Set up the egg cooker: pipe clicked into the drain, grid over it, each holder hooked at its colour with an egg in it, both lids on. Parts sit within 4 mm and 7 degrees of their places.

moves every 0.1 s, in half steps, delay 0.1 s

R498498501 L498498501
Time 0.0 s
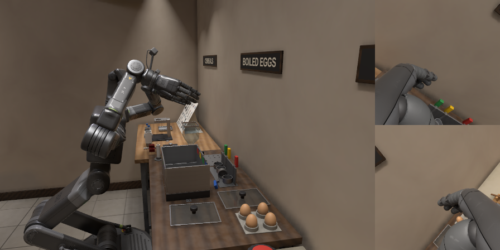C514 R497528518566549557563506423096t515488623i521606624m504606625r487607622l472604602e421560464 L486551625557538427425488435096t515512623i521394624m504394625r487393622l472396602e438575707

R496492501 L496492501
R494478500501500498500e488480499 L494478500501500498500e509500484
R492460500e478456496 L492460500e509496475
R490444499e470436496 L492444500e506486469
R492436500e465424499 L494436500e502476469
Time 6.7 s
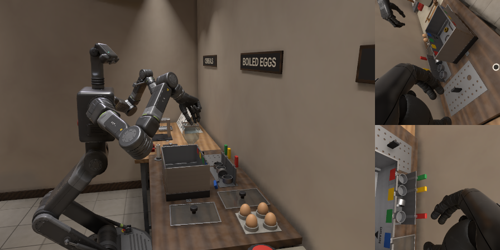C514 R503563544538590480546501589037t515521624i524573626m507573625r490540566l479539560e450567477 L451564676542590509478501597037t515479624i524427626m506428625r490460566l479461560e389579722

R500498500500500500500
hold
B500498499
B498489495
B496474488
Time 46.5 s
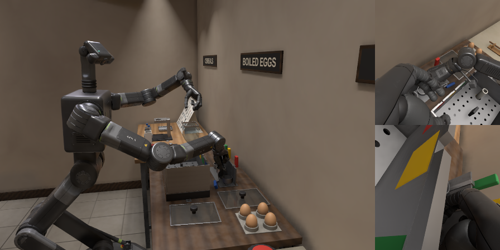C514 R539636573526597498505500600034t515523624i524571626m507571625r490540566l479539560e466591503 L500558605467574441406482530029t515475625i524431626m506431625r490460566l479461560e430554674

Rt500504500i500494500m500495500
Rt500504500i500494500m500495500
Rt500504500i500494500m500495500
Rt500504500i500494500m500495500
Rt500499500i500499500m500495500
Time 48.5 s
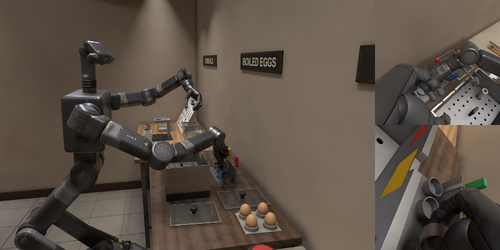C514 R539627573526597498505500600008t515535623i524557625m506558625r490542558l478541553e468588501 L500558605467574441406482530029t515475625i524431626m506431625r490460566l479461560e430554674

R499424498
R499424498
R499428498t500502500
R499440498t500503499i499497499m500499499l501500499
R497458497t500505499i499496499m500498499r500501499
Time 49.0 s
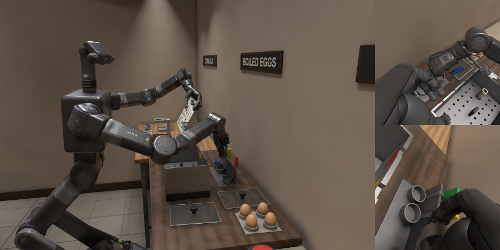C514 R539611573526597498505500600006t515536623i524557625m506557624r490542558l478541553e471582501 L500558605467574441406482530029t515475625i524431626m506431625r490460566l479461560e430554674

Rt500505499r500501498l500501498
Rt500503500
Ri499496499m500498500
Rt500503499m500498499r499501499
R497496497500498500500t500505499i499494499m500497499
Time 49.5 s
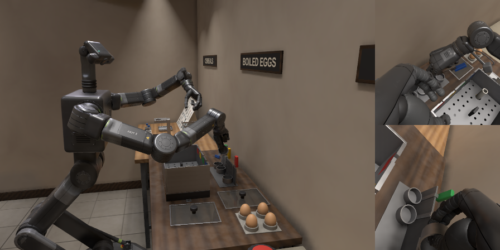C514 R538609573526597498505500600003t515538623i523556625m506556624r490543557l478542551e471580500 L500558605467574441406482530029t515475625i524431626m506431625r490460566l479461560e430554674

R486490490497492497500t501507498i499494498m500497498
R474482481494484492500
R462476471487466486500t501508497i499493497m500495498 L497496495
R455474467481452478500
R456474465478442475500t501509497
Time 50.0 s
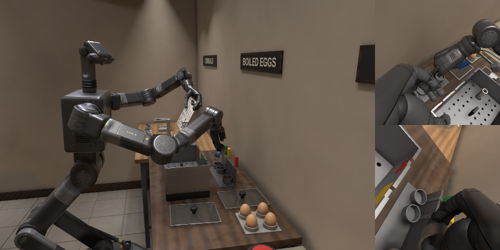C514 R533605569535594497486508599002t515538623i524555625m506555624r489543556l478542551e471581495 L499558605467574441406482530029t515475625i524431626m506431625r490460566l479461560e430554674

R455476467476440473500t501510497i498493498m500495498e504484464
R459478468476440473500t501512496i498492497m499494497e505480466
R460480471474438472500
R461480469474440474500
R461482469474440474500 L499498496
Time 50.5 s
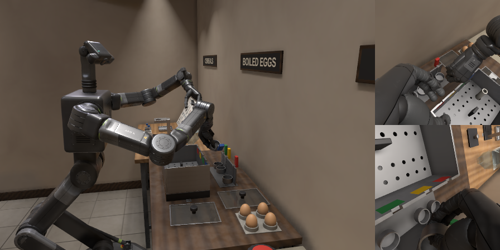C514 R524600562556583501446535577001t515539623i524555625m505554624r489543556l478542551e471577486 L500558605467574441406482530029t515475625i524431626m506431625r490460566l479461560e430554674

R463484469476440475500 L506496479
R463486469476438473500 L514494456
R463486467476438473500 L526492426504496499500
R463488467476440473500 L534490406509490498500
R464488465474440472500 L538486390514484495500
